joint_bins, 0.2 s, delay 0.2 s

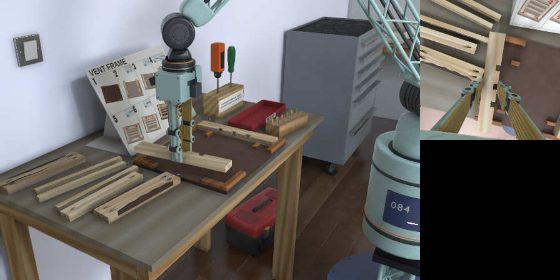R joints 48 33 101 0 45 35, 538 -568 87, 1 0 -100, -99 -11 -1, 43. Torso joints 23. Camera 1458 133 627, -77 -50 -40, -54 84 -1

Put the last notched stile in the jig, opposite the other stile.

129 130 130 128 123 129 35 128
